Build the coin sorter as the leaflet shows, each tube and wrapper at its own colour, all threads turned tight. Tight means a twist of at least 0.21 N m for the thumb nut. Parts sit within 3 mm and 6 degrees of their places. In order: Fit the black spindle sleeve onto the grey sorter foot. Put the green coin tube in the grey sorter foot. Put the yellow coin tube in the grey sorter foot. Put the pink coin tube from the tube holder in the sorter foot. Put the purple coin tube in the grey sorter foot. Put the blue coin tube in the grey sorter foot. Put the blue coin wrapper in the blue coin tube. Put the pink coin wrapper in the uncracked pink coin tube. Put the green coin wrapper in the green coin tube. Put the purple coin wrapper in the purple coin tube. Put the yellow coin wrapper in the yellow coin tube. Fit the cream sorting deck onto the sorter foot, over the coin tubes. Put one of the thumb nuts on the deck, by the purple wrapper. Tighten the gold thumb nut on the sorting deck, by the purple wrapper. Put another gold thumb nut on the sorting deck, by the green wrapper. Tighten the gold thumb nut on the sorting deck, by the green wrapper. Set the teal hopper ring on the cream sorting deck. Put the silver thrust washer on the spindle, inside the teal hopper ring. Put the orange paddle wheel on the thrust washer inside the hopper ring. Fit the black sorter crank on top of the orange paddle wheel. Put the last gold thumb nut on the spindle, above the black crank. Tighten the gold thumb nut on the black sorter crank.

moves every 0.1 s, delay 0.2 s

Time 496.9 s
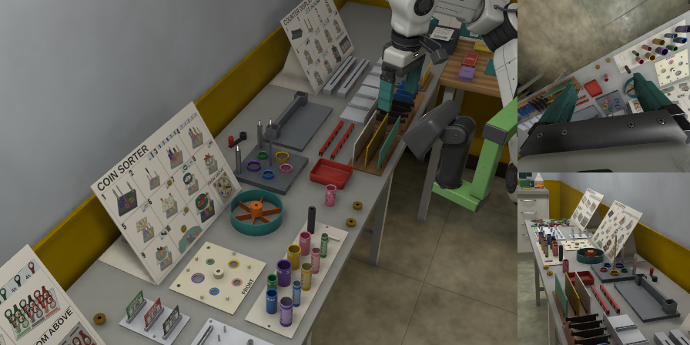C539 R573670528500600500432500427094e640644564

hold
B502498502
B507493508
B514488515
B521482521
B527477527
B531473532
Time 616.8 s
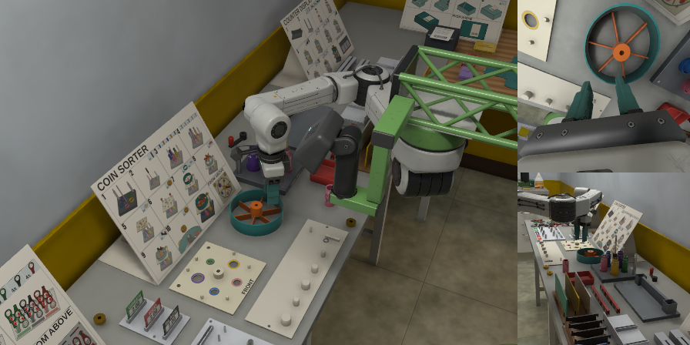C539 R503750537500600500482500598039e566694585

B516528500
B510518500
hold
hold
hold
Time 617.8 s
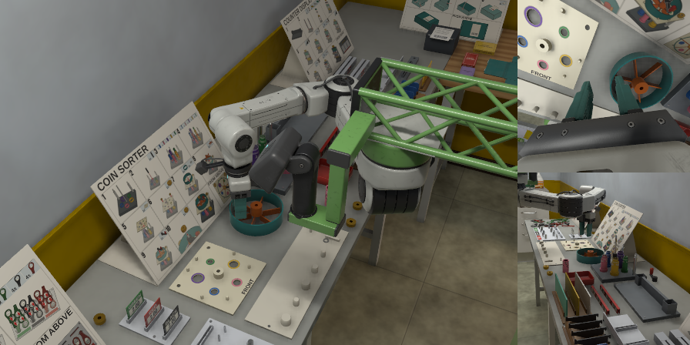C539 R482750523500600500482500598039e548694573

R488501468
R483502457
R481505451
R481509452
R484518458
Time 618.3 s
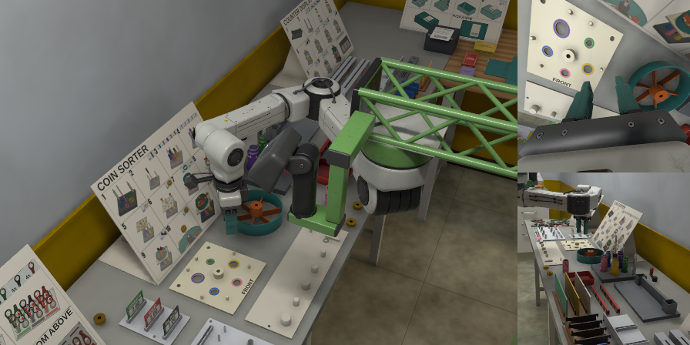C539 R476751508500600500482500598039e535694569

R487526466
R492527479
R497522491
R500512498
hold
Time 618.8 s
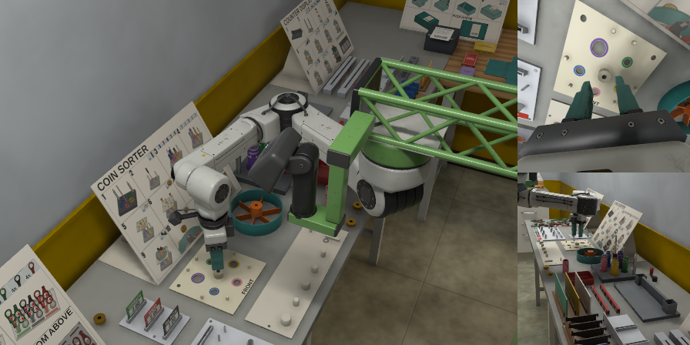C539 R469762490501600500482500598039e514700559

R500499500500499500500
hold
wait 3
R501500501
hold
hold
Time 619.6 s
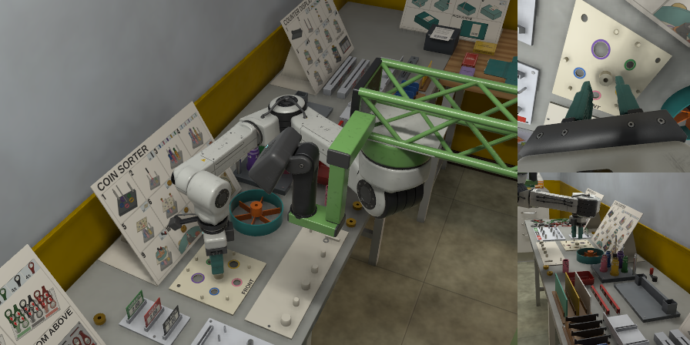C539 R469764490500600500481500598039e514701559

hold
R501504501e503507502
R502510501
R501516501
R501519501
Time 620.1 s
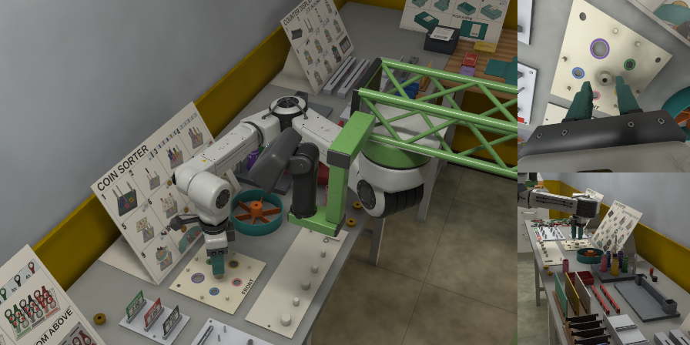C539 R470766490500600500481500598039e515702559

R501518501
R500513501
R500507500
hold
hold
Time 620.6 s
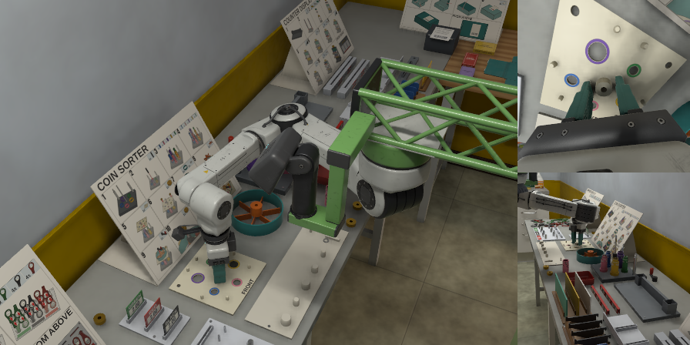C539 R470774491500600500481500598039e515707559

R500499500500500501478
hold
hold
hold
hold
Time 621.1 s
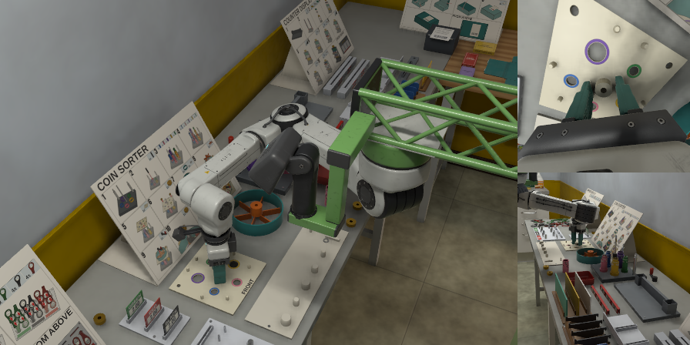C539 R470774491500600500481500598039e516708559

hold
hold
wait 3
R501491500
R501480501
R502466504
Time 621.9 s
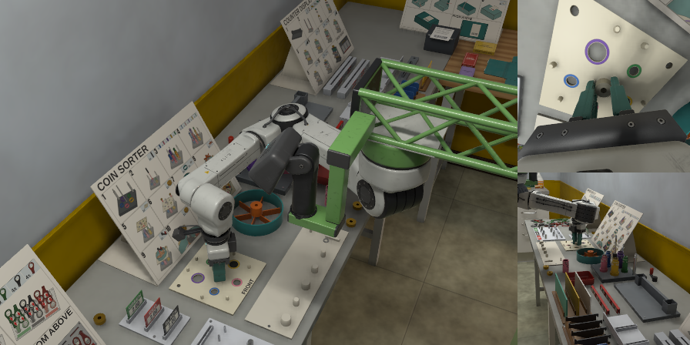C539 R470774491500600500481500598025e516708559

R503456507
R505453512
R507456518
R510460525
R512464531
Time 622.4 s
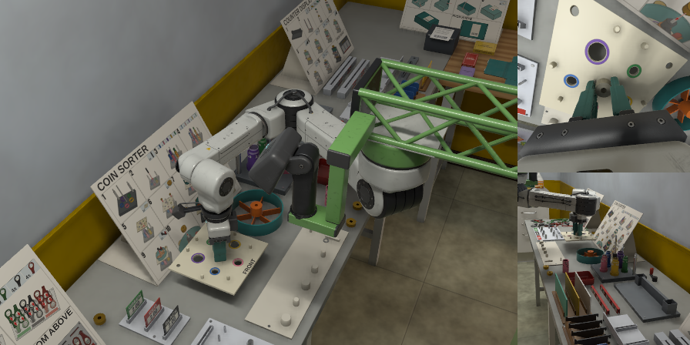C539 R471756494499600500481500598025e519697562

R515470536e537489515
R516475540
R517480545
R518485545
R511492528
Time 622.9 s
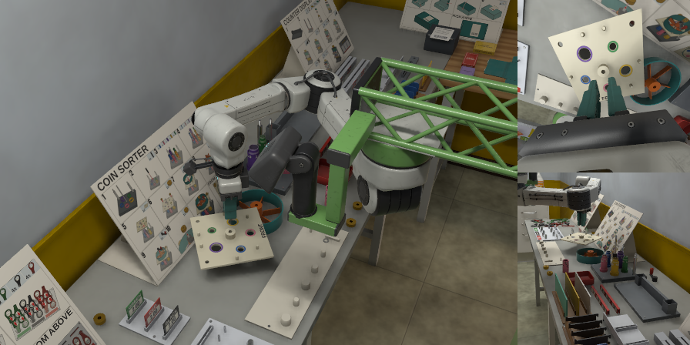C539 R478738511499600500481500598017e537688570

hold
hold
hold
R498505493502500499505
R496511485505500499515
